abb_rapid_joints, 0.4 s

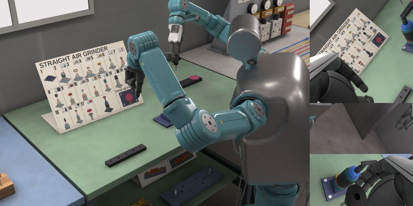R joints 127 43 -72 95 128 -88 -31, 489 -132 236, 0 -1 -100, -7 100 -1, 39, tips 16 21 124, 24 74 125, 6 74 125. L joints 151 68 -87 94 118 -93 -8, 490 329 293, 0 1 -100, -71 71 0, 3, tips 15 -34 124, 16 -60 126, 6 -44 74. Torso joints 114. Base. Camera 55 1367 861, 29 -83 -48, -94 -33 -1
T_ROB_R: MoveAbsJ [127.4,42.6,-71.9,94.6,127.8,-87.6,-30.8], vmax, fine, tool0;
T_ROB_R: g_MoveTo 38.7;
T_ROB_R: Set_thumb [15.7,20.5,124.1];
T_ROB_R: Set_index [23.6,74.3,125.2];
T_ROB_R: Set_middle [6.1,74.1,124.9];
T_ROB_L: MoveAbsJ [150.8,68.0,-86.8,94.1,118.4,-93.1,-8.1], vmax, fine, tool0;
T_ROB_L: g_MoveTo 2.9;
T_ROB_L: Set_thumb [15.3,-34.1,124.3];
T_ROB_L: Set_index [16.1,-59.9,125.8];
T_ROB_L: Set_middle [6.4,-44.0,74.2];
Set_torso [113.6];
Set_base [0.0,0.0,0.0];

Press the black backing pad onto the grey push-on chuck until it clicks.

T_ROB_R: MoveAbsJ [133.0,26.0,-73.2,87.1,126.7,-82.9,-21.9], vmax, fine, tool0;
T_ROB_R: g_MoveTo 23.8;
T_ROB_R: Set_thumb [16.4,34.5,121.3];
T_ROB_R: Set_index [22.7,66.2,123.4];
T_ROB_R: Set_middle [6.1,66.2,122.9];
T_ROB_L: MoveAbsJ [150.6,68.2,-86.9,94.4,118.4,-92.8,-8.1], vmax, fine, tool0;
T_ROB_L: g_MoveTo 3.2;
T_ROB_L: Set_thumb [15.2,-34.1,124.3];
T_ROB_L: Set_middle [6.0,-44.1,74.4];
Set_torso [115.0];
Set_base [0.0,0.1,0.0];
